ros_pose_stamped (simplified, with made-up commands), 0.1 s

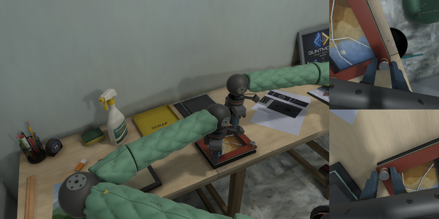R 686 -43 53, 0 0 -100, -98 22 0, 27. L 558 139 54, 0 0 -100, -79 61 0, 28. Camera -35 563 844, 75 -29 -60, -42 -90 -9
right_pose: {position: {x: 0.6861, y: -0.0431, z: 0.0529}, orientation: {x: -0.625, y: 0.780, z: 0.002, w: 0.001}}
right_gripper: {position: 0.0271}
left_pose: {position: {x: 0.5583, y: 0.1386, z: 0.0535}, orientation: {x: -0.441, y: 0.898, z: 0.001, w: 0.001}}
left_gripper: {position: 0.0279}

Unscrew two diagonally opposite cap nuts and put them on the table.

right_pose: {position: {x: 0.6863, y: -0.0431, z: 0.0535}, orientation: {x: -0.414, y: 0.910, z: 0.001, w: 0.001}}
left_pose: {position: {x: 0.5578, y: 0.1395, z: 0.0541}, orientation: {x: -0.211, y: 0.978, z: 0.000, w: 0.001}}
